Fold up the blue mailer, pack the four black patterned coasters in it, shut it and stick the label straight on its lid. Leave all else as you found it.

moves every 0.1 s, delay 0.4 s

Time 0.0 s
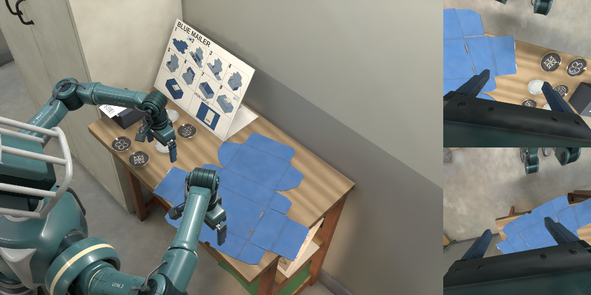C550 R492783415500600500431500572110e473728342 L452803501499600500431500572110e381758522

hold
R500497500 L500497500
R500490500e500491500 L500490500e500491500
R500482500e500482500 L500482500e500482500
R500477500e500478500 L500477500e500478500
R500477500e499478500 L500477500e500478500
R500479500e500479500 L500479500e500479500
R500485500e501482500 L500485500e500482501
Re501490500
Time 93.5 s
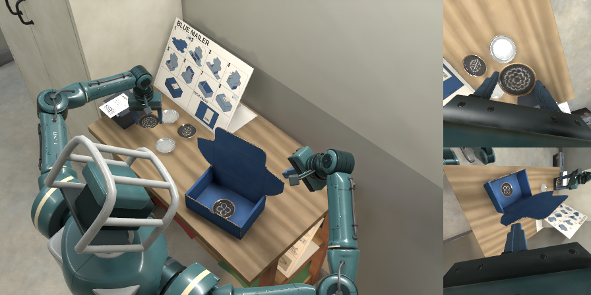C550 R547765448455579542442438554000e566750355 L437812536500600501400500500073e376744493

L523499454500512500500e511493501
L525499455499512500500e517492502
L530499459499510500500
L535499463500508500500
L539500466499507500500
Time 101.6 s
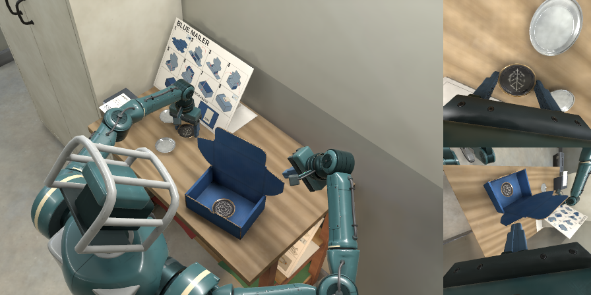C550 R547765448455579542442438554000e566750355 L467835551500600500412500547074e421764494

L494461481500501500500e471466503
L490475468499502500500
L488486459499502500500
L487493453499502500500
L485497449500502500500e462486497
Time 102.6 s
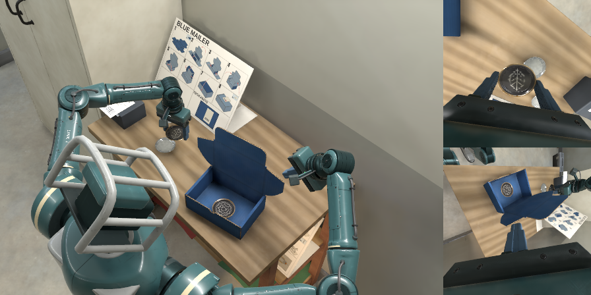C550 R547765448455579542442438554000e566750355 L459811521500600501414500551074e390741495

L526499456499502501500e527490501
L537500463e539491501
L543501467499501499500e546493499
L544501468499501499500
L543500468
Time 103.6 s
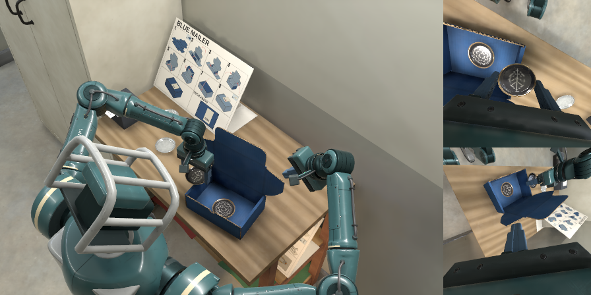C550 R547765448455579542442438554000e566750355 L486810476499600500417499555074e415735491

L515499489
L506499496
hold
hold
L499514500
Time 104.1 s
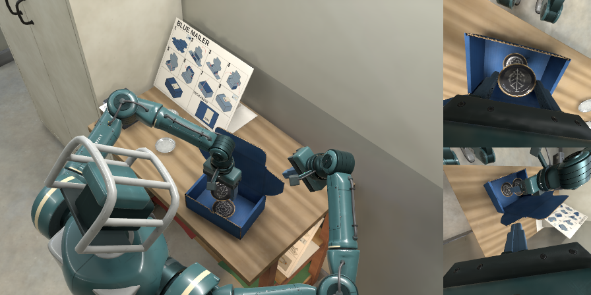C550 R547765448455579542442438554000e566750355 L503810464500600500418499557074e433735485

L500529500500499500500
L500539501
L500542501e508519501
L500531500
L500517500
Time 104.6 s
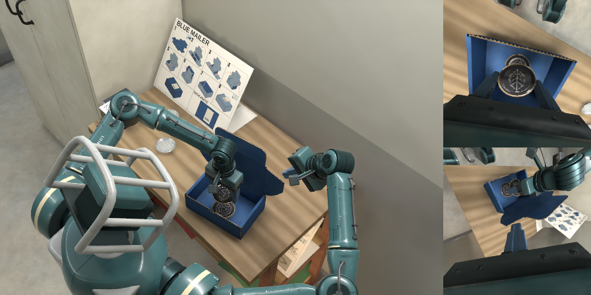C550 R547765448455579542442438554000e566750355 L503814463500600500417500556074e434737484

L500508500
L500504500500500500514
L500501500500500500512
hold
hold
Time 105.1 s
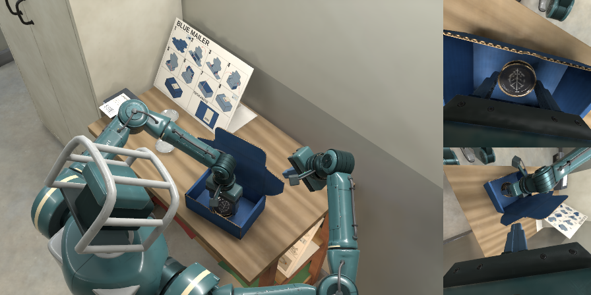C550 R547765448455579542442438554000e566750355 L503830463500600500417500556074e438745485

L500498500
L500486500
L499472500
L496461501e489477500
L491456502499500500460e483475502
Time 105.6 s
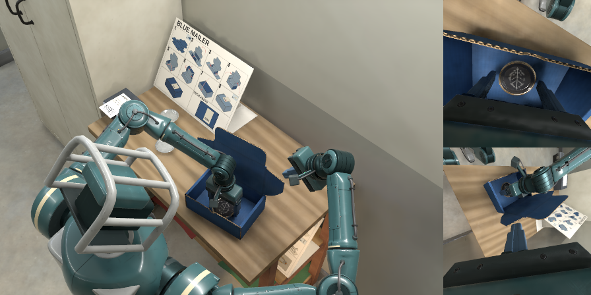C550 R547765448455579542442438554000e566750355 L503831463500600500417500556086e438746485

L484464507496496497460e470483510
L478477512492491493460e457494517
L472487517491488491460e447500519
L468491518490487491460e442505517
L466492519490487492460e440508513
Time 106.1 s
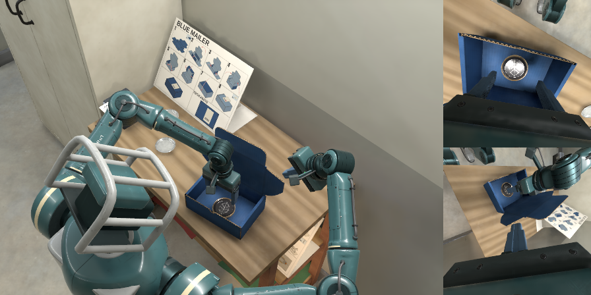C550 R547765447455579542442438554000e566750355 L501813464501600499417502555079e433737485

L466493520490488492460e441511508
L468493520490488491461e441513503
L470493521490487492500e445515499
L477494520490487494500e458512496
L485495517489487497500e472510496
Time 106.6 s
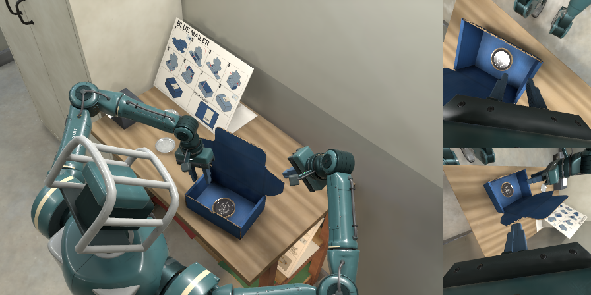C550 R547765448455579542442438554000e566750355 L484806474520597484408524532034e404737494

L491496514489487499500
L494497513488487501500
L496497512487487502500
L497497511488486501500
L498496512488486501500
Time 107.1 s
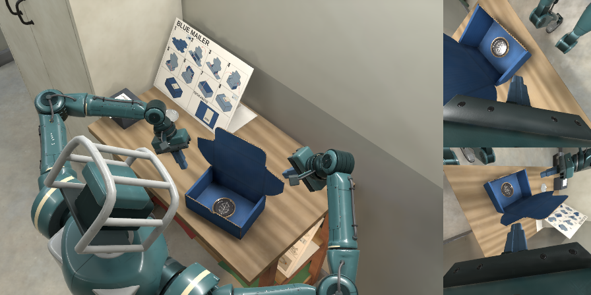C550 R547765448455579542442438554000e566750355 L471803484536589473408538502000e378744494

L499496513488487501500
L499497513488487501500
R499500502 L499496513488487501500
R494497510500498500500 L499496513488487501500
R488493519500497500500 L499497513487486501500
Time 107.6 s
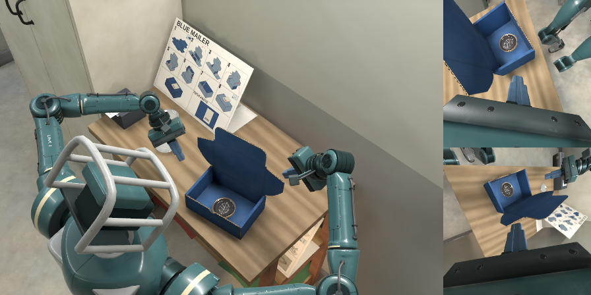C550 R547765448455579542442438554000e566750355 L469800490543582463411533470000e373748493

R481490529500495500500 L500497514487486501500
R477488535500494500500 L501496513488487501500e500500500
R476488538500494500500 L502497512488487501500
R475489537500494499500 L504497511488487501500
R474494532501495499500e485490534 L509497512490489501500
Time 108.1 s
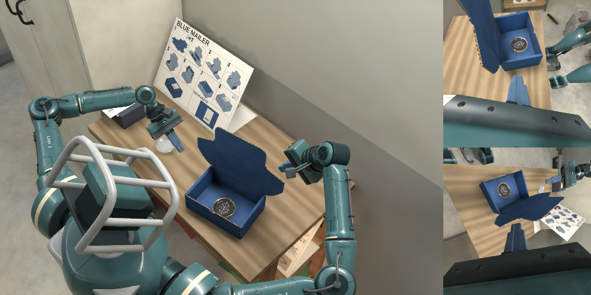C550 R543763454453579540441438552000e565749360 L469799498552573456422521441000e371751493

R474500527e488493524 L514497513494492500500
R480504519 L517498509497496500500
R486504512500500500500 L516499506
R493503505 L510500502
R498501501
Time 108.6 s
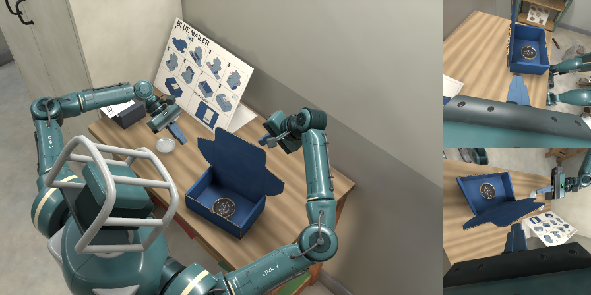C550 R529758473450579535435439545000e558744383 L472797505561565455437505422000e372751493

L500500500
hold
hold
hold
hold
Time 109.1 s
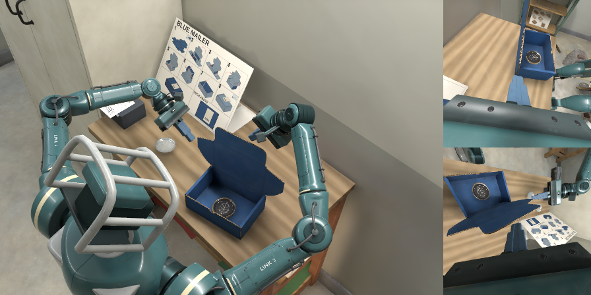C550 R524760477450579535435439545000e555743388 L477797507562564455439503421000e378751495

R501500500
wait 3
R500504499
R499509498
R498512496
R495512493
R488509484
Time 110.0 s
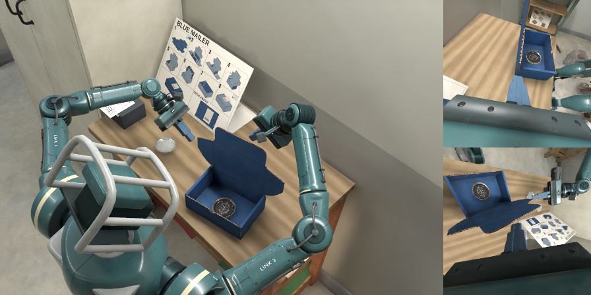C550 R524760477450579535435439545000e555744387 L477797507562564455439504421000e378751495

R482508475
R481512473e510504477
R482516475
R484522478
R487529482
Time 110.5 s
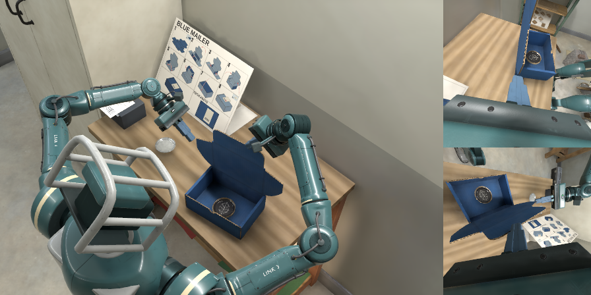C550 R520764471450579536435438544000e558746383 L477796507562564455439504421000e378751495

R493536491
R498538498
R498535498
R498533497e502511495
R504529505
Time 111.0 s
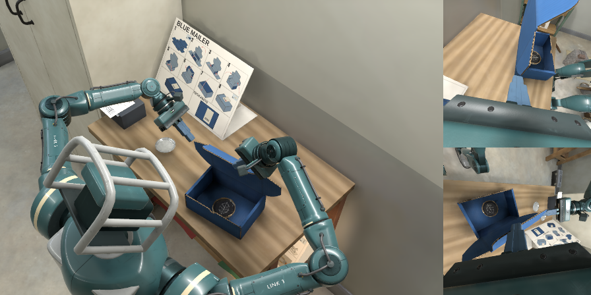C550 R511775459450579536435438544000e563752371 L477797507562564455439504421000e378751495

R509523512
R507513510
R503504502
R502498488
R505495475499501501500
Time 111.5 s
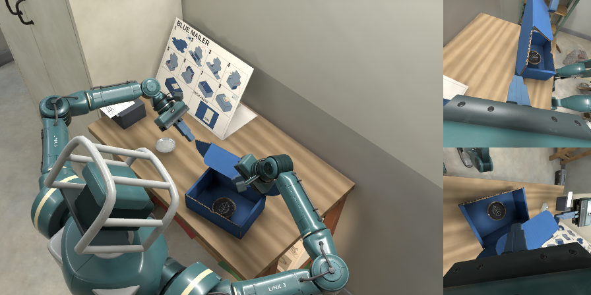C550 R512790460449579535435438544000e564757369 L477796507562564455439504421000e378752495

R510495472497505504500
R514496476494509506500
R517499480493512508500
R520501483492513510500
R521501485492513510500e501500478
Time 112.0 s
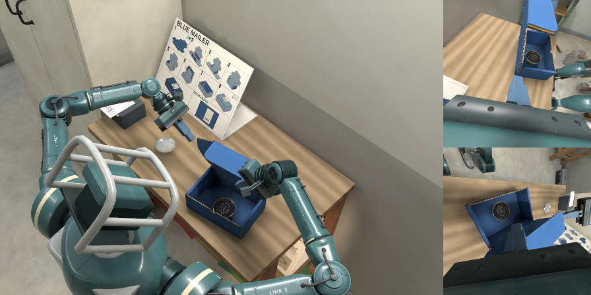C550 R515790454449578535437438546000e565759366 L477797507562564455439504421000e378751495

R521501486492513509500 Le499503500
R521502486492513509500
R522503486491514510500
R523502488492514510500
R521503491492513509500
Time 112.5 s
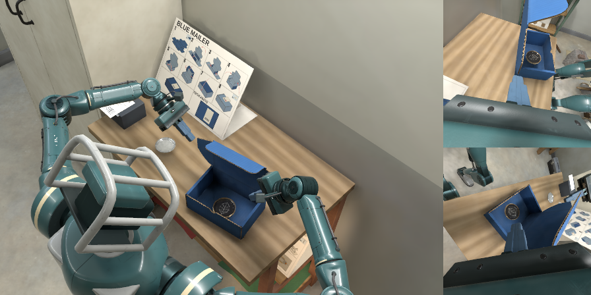C550 R525790444445575537460438567000e566760351 L477796507562564455439504421000e378751495

R519503496491513509500e500498494
R516504500491512510500e500498498
R515503503491512510500
R514505505490513509500
R514505507490513509500
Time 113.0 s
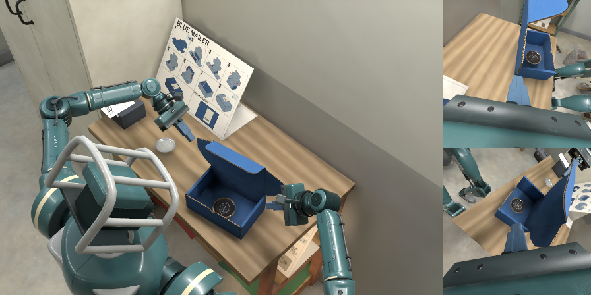C550 R537791438442571540491446584000e566761341 L477796507562564455439504421000e378752495

R514505508490512509500
R514505508490512509500
R514505508491512509500
R513505509491513509500
R511504510491512509500
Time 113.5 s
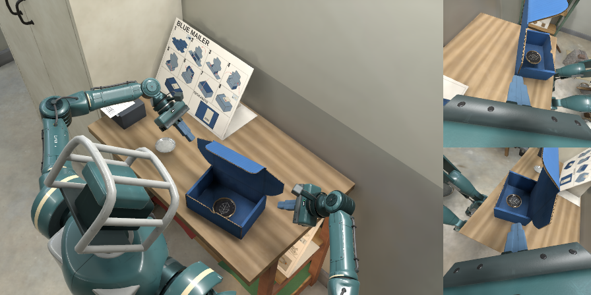C550 R546794441439568541524466591000e566761344 L477797507562564455439504421000e378752495

R508503514492510508500
R506503517494508506500
R502503518497504503500
R499501517
R498500510
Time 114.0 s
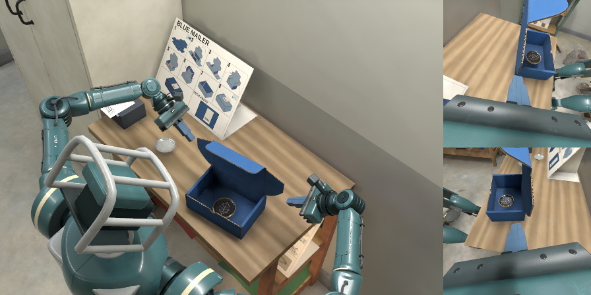C550 R552796445438565543546486587000e566762348 L477797507562564455439504421000e378752495

R499500503
R500500500
hold
L501500500
R497500503 L503500496502500498500
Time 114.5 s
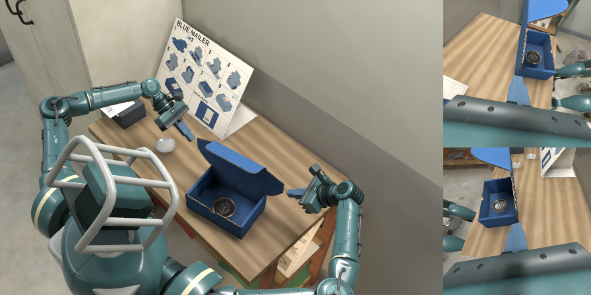C550 R552797453437564544551492585000e566763356 L477796507562564455439504421000e378752495

R495500505e500496503 L506500492504501497500
R493500506 L507500493503501498500
R494499505 L507499495
R495500503 L505500496
R497500502 L503500497
R497500502
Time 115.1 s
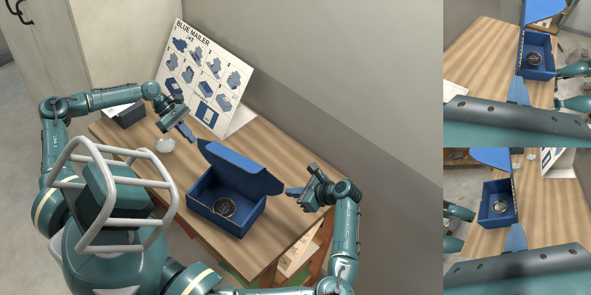C550 R551797455437564544551491585000e566762358 L479797505564564457439508421000e378752495

hold
hold
R495500498 L500500495
R493500494 L498500491
R489500491 L496501486
R485501489 L495501482
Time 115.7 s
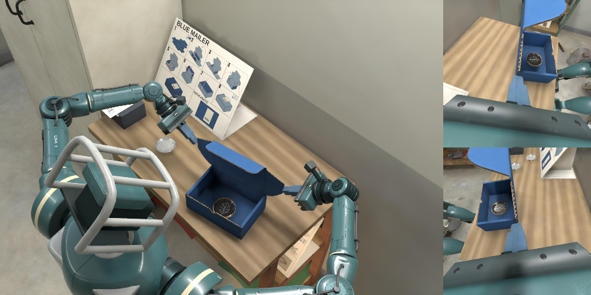C550 R550797456438565544552492585000e566762358 L480796504563564457439508421000e378752495

R479501489 L496501477
R475501491500500501500 L499501473e492496497
R472501494 L504501472
R472501498 L508501473
R472501504 L513501475500500500500
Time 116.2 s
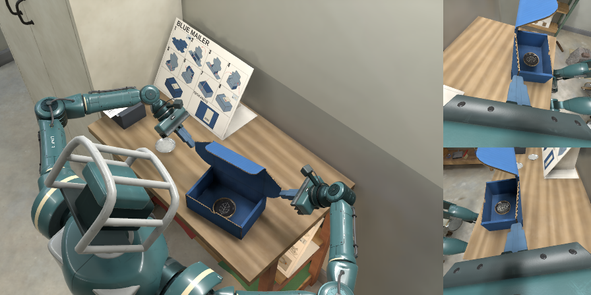C550 R545797451438565544552491585000e566762351 L477797498564564458439508421000e373752493

R473501508 L517501477
R477501512 L519501482
R482500512 L518500488
R490500508 L511500493
L503500498
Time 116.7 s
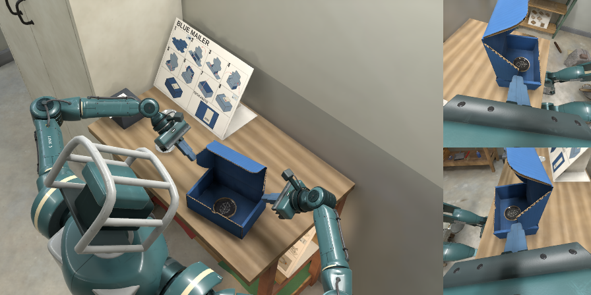C550 R530797450438564545552491585000e566762350 L481797484564564458439509421000e374750494

R507500494e501496493 L492500504
R516500488 L483500511e485501496
R523500487 L480500518e482501495
R527500490501499499500 L481500522501501499500
R527500494504496497500 L485500523504504497500
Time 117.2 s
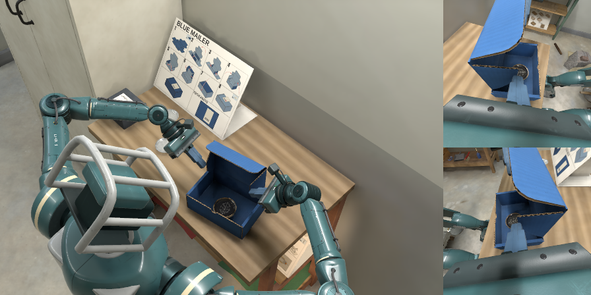C550 R524797453437564544552492585000e566761353 L487797480563564457439508421000e377750494

R523499498506492494540 L490500521507508496540
R515499504501490492540 L499499515508510502540
R507499509495490491540 L506498509507510508540
R503499510492490490540 L509498506507510511540
R502498510492491490540 L509498506506509512540
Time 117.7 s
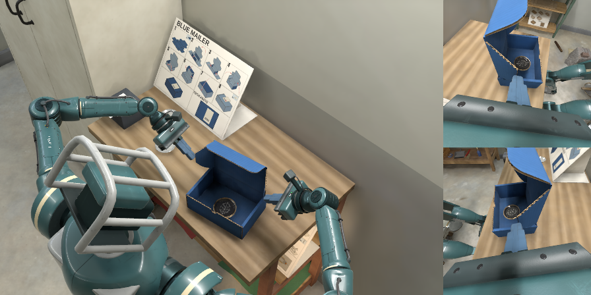C550 R538797448437564544548486587000e566762349 L477797490564564457436514425000e371752493

R502497510492491490540 L509498506506509511540
R503498510491490490540 L509498506506510511540
R503498511491490490540 L508498507507510511540
R503498510492492491536 L508498507506508511539
R502498506495495494500 L505498504504505507500e521490497
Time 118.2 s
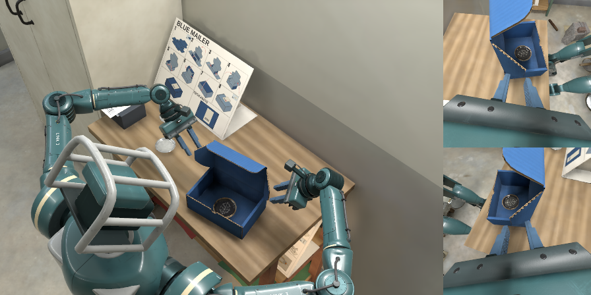C550 R541796452443578526528489595043e565756365 L481796495544578456421511440039e387746496

hold
hold
hold
R490504502500497499500 L506503491501503501500
R481506505500494498500 L511506482502505501500
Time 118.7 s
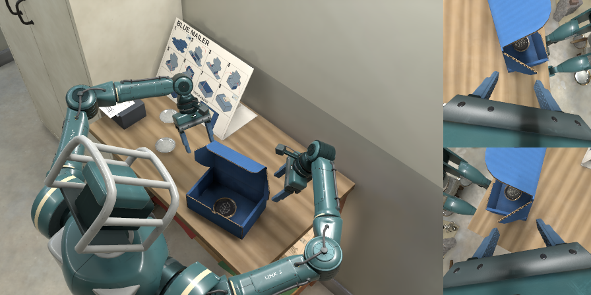C550 R543795457452588507513499599083e561752378 L484795498524588458412501453079e400741495

R482506504 L510506483501504501500
R487504502e499497502 L506504488
R493502500 L503502493
hold
R500500500
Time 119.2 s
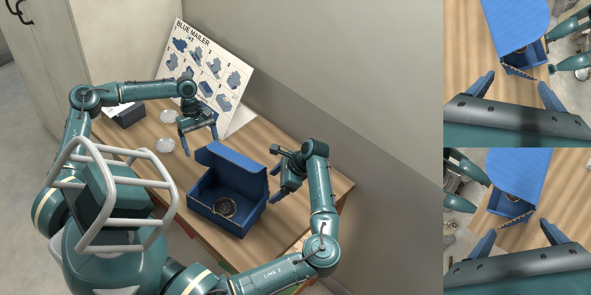C550 R538797458454589505508498600092e560752380 L487796493521589459410501457091e404741495

R500500500500500500472 L500500500500500500473
hold
hold
hold
hold
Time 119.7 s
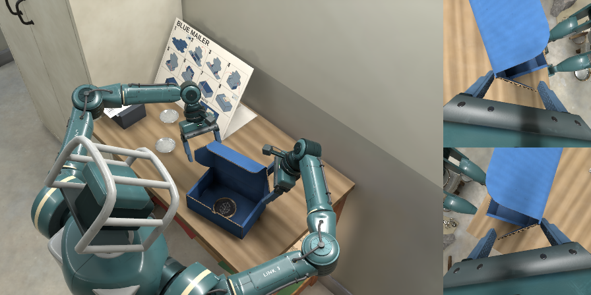C550 R535798458454589505508499600092e560751380 L488797491520589459409501458091e405741495

hold
R498500501500500501500 L501500499500499500500
R496500502501506503500 L502500497498494498500
R493499502502513506494 L504500494496488496493
R491499502504517508500 L505499493495485495500
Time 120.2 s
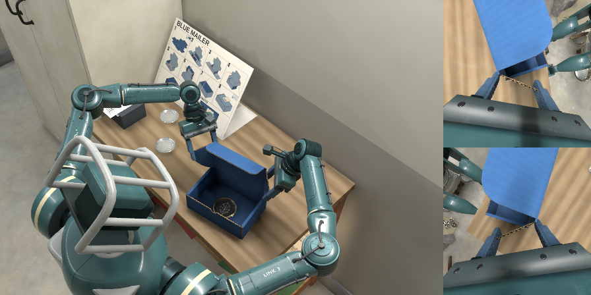C550 R535798458454589505508498600069e560751380 L488797491521589459410501457069e404741495

R490498503504517508500 L505499493494485494500
R490498503504516508500 L505498493494485493500e482501500
R490498503505516508490 L506498492494485493490
R489499502508515507500 L506499492496485493500
R488500501510514505500 L505500492497486492500
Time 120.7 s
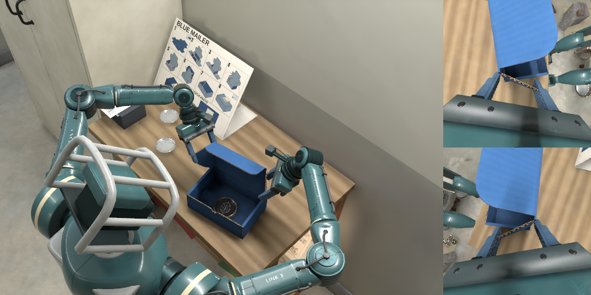C550 R533798459450584520533497594068e563754372 L489797489535585460422503438068e397742496

R488501501512513503500 L504500491499488490500
R488502501514512502504 L504501490501488489500
R488503499515511500500 L504501489502488489500
R488504497516508498500e501503474 L504501489502489488504
R488507495517503495500e500502477 L502503489505492488500
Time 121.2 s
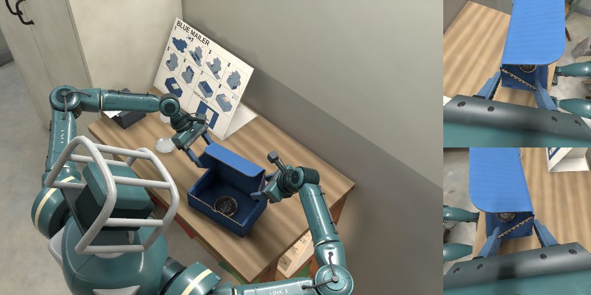C550 R530798459453575546561490579065e566757359 L490797487557577470444509418066e386742495

R488509493516500492504e499504482 L500504488507496489500
R490507494512498493500 L500503489506500493500e496497498
R492505497508497494500 L500502491504502496500e496509502
R493505499506498495500 L501503491503502496500e496515504
R493505499506498495500 L504503484502504496500e494533507
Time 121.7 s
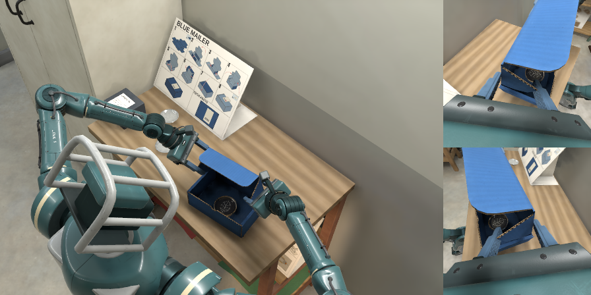C550 R526801456466561571570466563064e566758345 L490799483576564490465528411065e379737492

R493505499506498496500 L505502482502504496500e493550507
R493504499507498495500 L501503493503501497500e490555503
R493507498509497493500e501505499 L497504498505501496500e487550498
R492511496511497491500e499516493 L497507497509501494500e489546494
R493514494511497490500e497527488 L497508495512500492500e489544491
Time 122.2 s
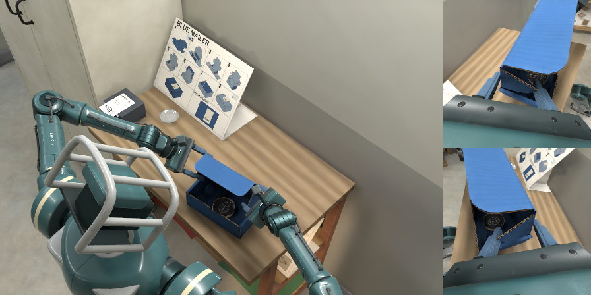C550 R525803454470556578567454559064e566760341 L490800479580559495466539414067e374751494

R494514494509497490500e496526490 L497510495513500491500e488542488
R495513495505497491500e497518494 L497510496513501491500e489538486
L497508497512501493500e491528488
R497505498498498497514 L498506498509500495500e494518491
R497503499497498499513
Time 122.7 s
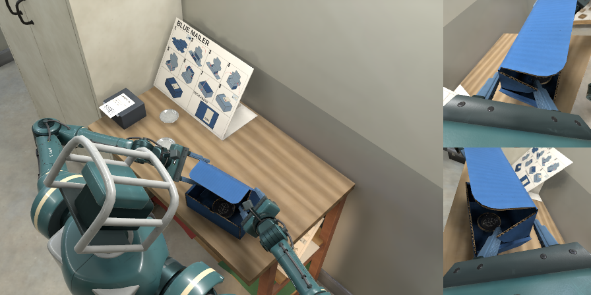C550 R523805452476541588560435547065e564770336 L488804477587550505472557423066e367776490

hold
L500499500
R500499497
R502496491500500500500e498498488
R505492483500500500504e495496478
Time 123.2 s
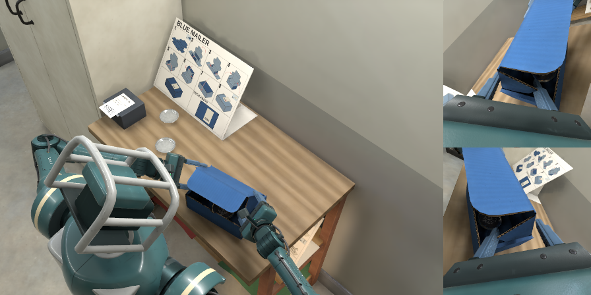C550 R522807452476541588556432547079e564772335 L487807476590543510476568431066e364784486

R509489473500500500500e492486466
R510487472499499500523e491479468
R506488485494497501500
R501489499491495502500
R498490503489493502500
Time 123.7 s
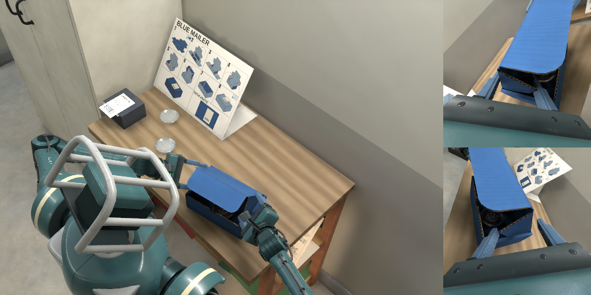C550 R524804444476542588555432548083e562768326 L487807476590543510476568431066e364784486

R498488502486492503500
R498485502484491503500
R498484502484491503500
R498484501485491503500
R498484501485491503500
